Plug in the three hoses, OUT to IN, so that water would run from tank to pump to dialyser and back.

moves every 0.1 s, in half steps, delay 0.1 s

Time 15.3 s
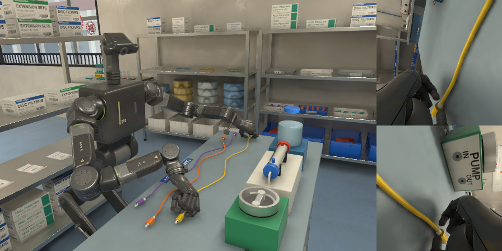C517 R489640457471580447586497449009t517529606i518562608m506544574r490540566l479539559e409612468 L582640639526580554409503541010t517472606i518437608m506457574r490459566l479461559e493605679

Rt500504500i501495500 L498500500t500496500i501505500
R498500500t500503500i500495500 Lt500497500i501505500
Rt500503500i500495500r500500499 L498500498t500497500i501505500
R498502500t500503500i500495500 Lt500497500i500505500
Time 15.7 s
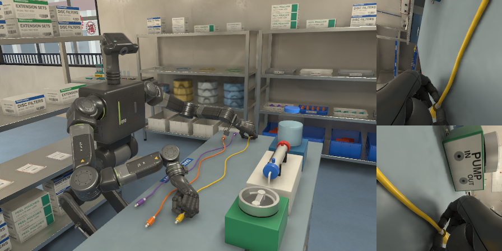C517 R489640456471580447586497449002t517533606i518557608m506543574r490540567l479539560e408612468 L582640639526580554409503541003t518467606i519442608m506457574r490459566l479461559e493605679

Rt500503500i500495500 Lt500497500i500505500
Rt500503500i501495499 Lt500497500i501505500
Rt500504500i501495499 Lt500500499i500502499
Ri501495499 Lt500495497i501506497m500500498r500500499l500500499
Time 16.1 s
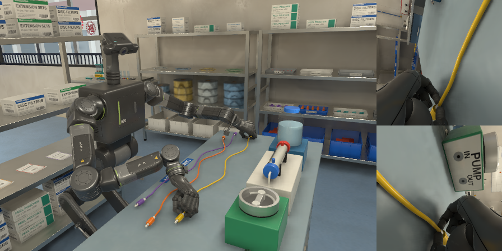C517 R489640457472580447586497449000t518536607i519554609m506543574r490540566l479539560e409612468 L582640639527580554409503541000t518465607i519446609m506457574r490459566l479461559e493605679

Rt500505499i501494498 Lt501491495i502509494m500500497r500500497l500500497
Rt500503498i500496498m500500499l500500499 Lt501490495i502510494m500500497l501500497
Rt500507496i501492495m500500497r500500498l501500497 Lm500500497r500500497
Rt501510494i502489493r500500497 Lm500500497r500500497l501499498
